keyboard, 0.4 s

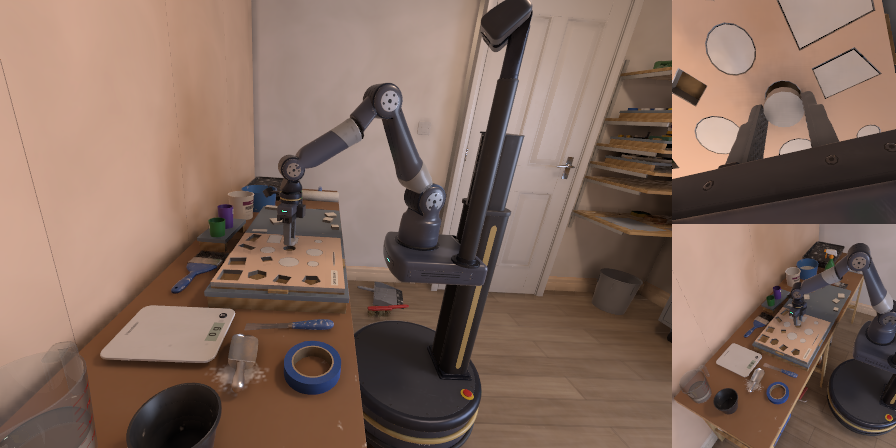R -121 381 902, 0 100 0, 17 0 99, 36. Base. Camera 484, 2 34 94, 100 -7 0

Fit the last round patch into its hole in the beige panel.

> d1 f10 x6
